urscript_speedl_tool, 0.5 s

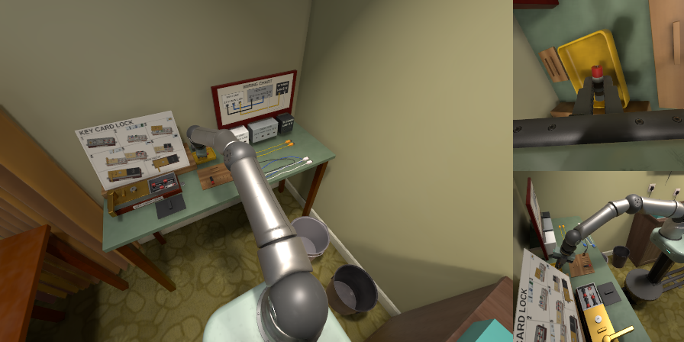R -287 696 808, -10 89 45, 18 46 -87, 12. Camera 1531, 0 72 70, 100 0 0

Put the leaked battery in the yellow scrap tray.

speedl(in_tool([0.001, 0.006, 0.037, 0.01, 0.00, 0.00]), a=5)
rq_move(254)
